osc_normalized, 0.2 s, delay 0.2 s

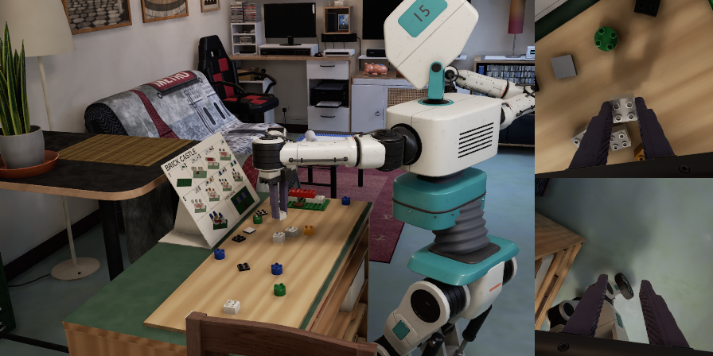R 280 -370 194, 0 0 -100, -63 -78 0, 44. L 448 284 67, 0 0 -100, 14 -99 0, 30. Base. Camera -897 1406 803, 74 -59 -33, -64 -77 -4

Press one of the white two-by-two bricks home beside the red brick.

[0.000, 0.000, 0.000, 0.000, 0.000, 0.000, 0.32, 0.070, -0.295, 0.041, -0.003, -0.005, 0.123, 1.00, 0.000, 0.000, 0.000]
